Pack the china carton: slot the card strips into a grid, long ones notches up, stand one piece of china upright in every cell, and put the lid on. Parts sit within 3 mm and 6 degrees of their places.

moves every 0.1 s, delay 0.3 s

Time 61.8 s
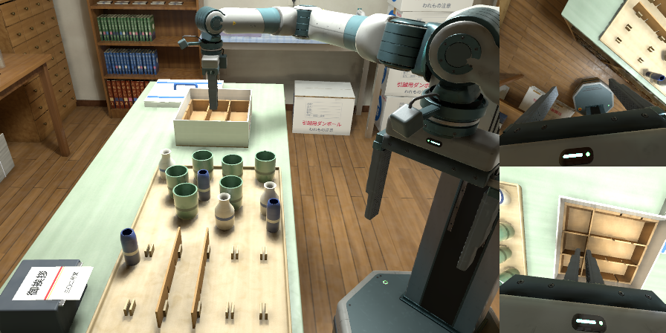C532 R475630552500600499500501600013e549572593 L562596360501600499432501573128e630554315

R503498424499478500500
R503499424499478500500
R504499424499478500500
R504499425499479500500
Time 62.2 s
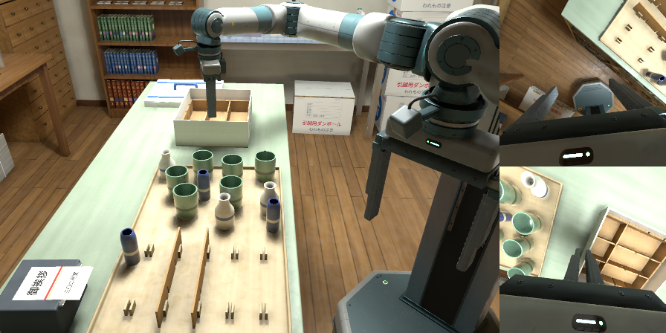C532 R475628528500600501478499598014e537569586 L562597360501600499432501573128e630554315

R503499425499479500500
R503499425500479500500
R503498424500478500500
R503498424499478500500e459490443
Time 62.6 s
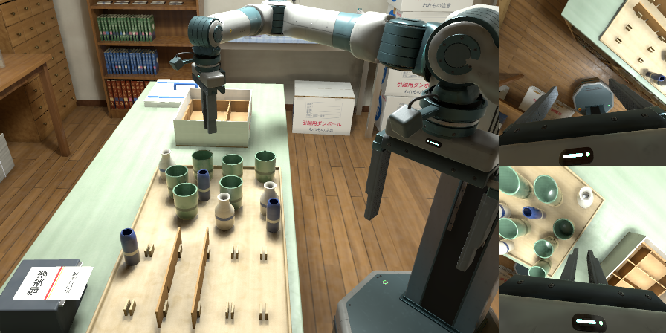C532 R476628504500600500455500589022e523565575 L562597360501600499432501573128e630554315

R503498425499478500500e462487441
R503498425499479500500e465487439
R503498425499479500500e467489434
R503498425500479500500
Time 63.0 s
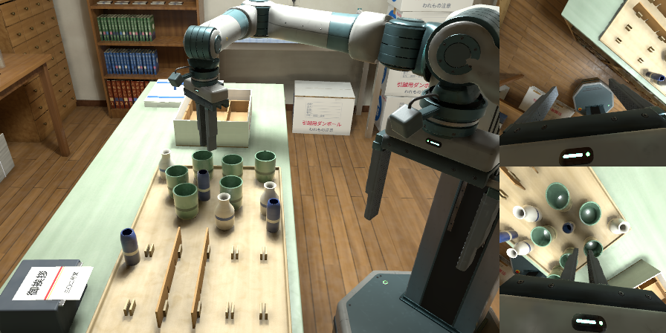C532 R477628479500600501435499576022e509562558 L562597360501600499432501573128e630554315

R503499425500479500500
R503499425499479501500
R503499425499478501500
R503499425499478501500
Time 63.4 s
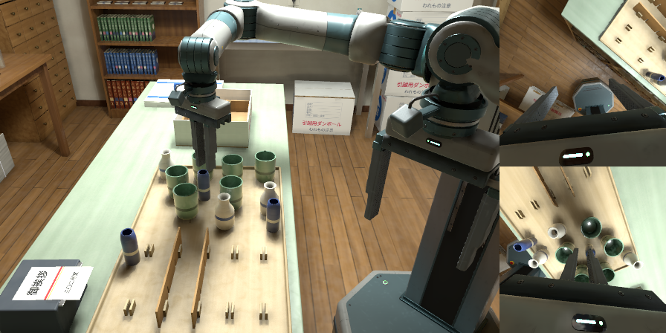C532 R478628455500600500419500558022e498558537 L562596360501600499432501573128e630554315

R503498425499478500500
R503499425499479500500
R503500425499479500500e498499424
R503502427499480501500
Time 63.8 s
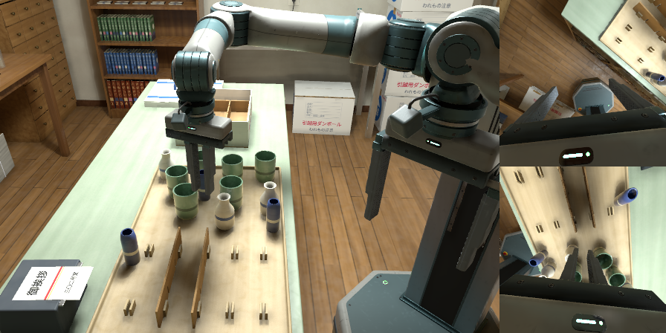C532 R478628431500600500407500537022e492557514 L562597360501600499432501573128e630554315

R503507438499484501500
R503512454499488501500
R502511473
R501507488
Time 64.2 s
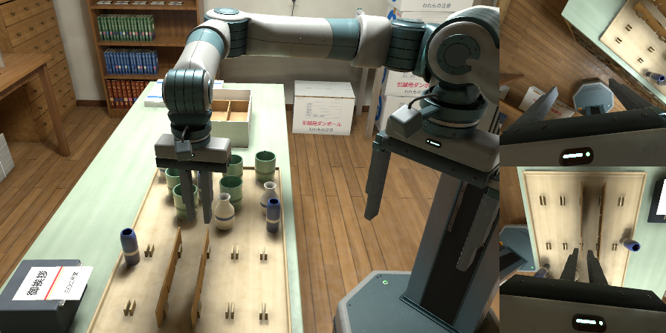C532 R479628406501600500401501513022e491557490 L562597360501600499432501573128e630554315

hold
hold
hold
hold
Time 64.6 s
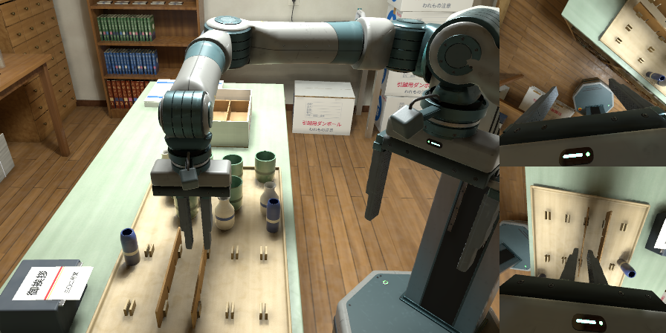C532 R480632394501600500400501503022e492559479 L562597360501600499432501573128e630554315

hold
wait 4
R501499501
hold
hold
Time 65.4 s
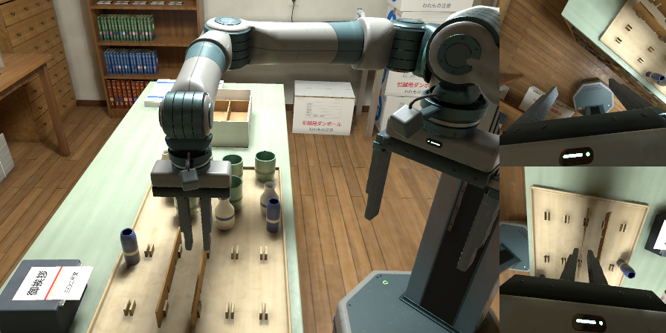C532 R480632394500600500400500503022e492559479 L562597360501600499432501573128e630554315

R502510501
R502523501
R502539501
R502548501
R501548501
R501541501
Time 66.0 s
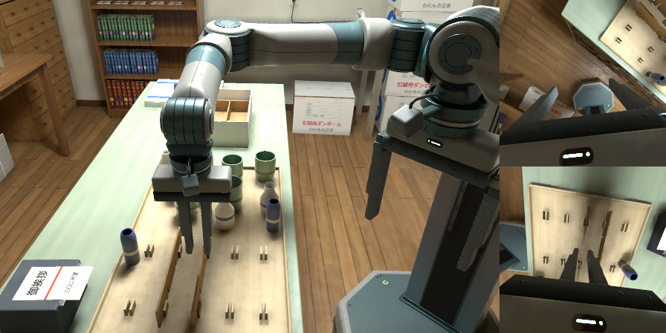C532 R480636394500600500400500503022e492560479 L562596360501600499432501573128e630554315

R501526500
hold
hold
hold
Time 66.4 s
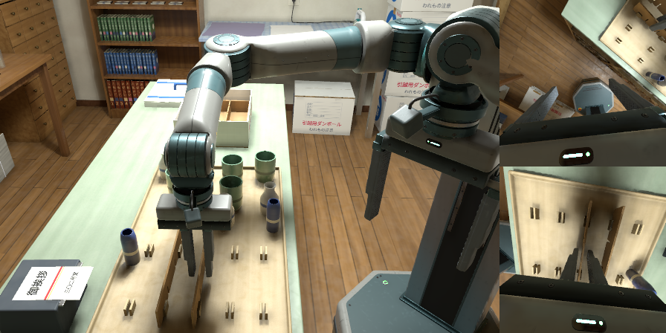C532 R480651394500600500400500503022e492568478 L562597360501600499432501573128e630554315

hold
R501499500500500501478
hold
hold
hold
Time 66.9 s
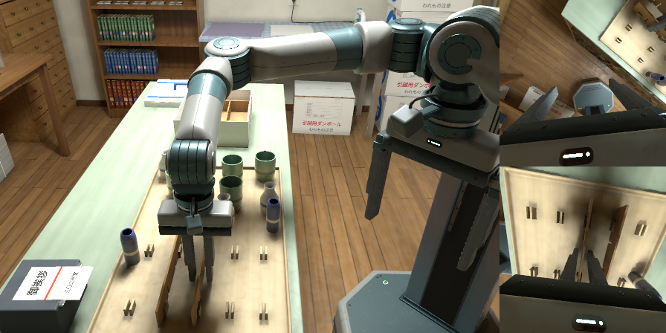C532 R480654394500600500400500503022e492570478 L562596360501600499432501573128e630554315

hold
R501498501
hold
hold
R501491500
